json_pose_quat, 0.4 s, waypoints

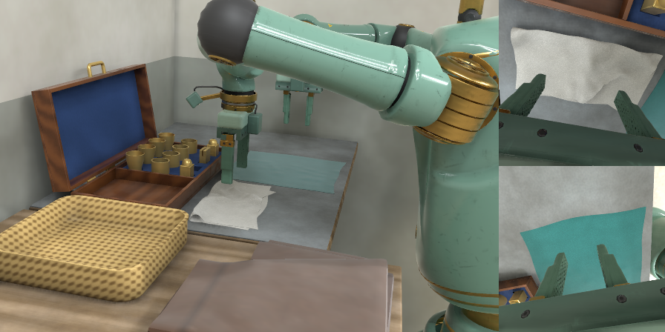R 522 -247 104, -1 0 -100, -98 -22 1, 42. L 502 118 72, 1 0 -100, 21 -98 1, 96. Base. Camera 13 1074 411, 41 -86 -29, -89 -45 5
{"right": {"position": [0.522, -0.247, 0.104], "rotation": [0.002, 0.780, -0.626, -0.004], "gripper": 0.042}, "left": {"position": [0.502, 0.118, 0.072], "rotation": [0.003, 0.994, 0.106, 0.003], "gripper": 0.096}, "base": [0.000, 0.000, 0.000]}

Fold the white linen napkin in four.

{"right": {"position": [0.522, -0.247, 0.103]}, "left": {"position": [0.503, 0.117, 0.083], "rotation": [0.002, 0.994, 0.106, 0.002]}}
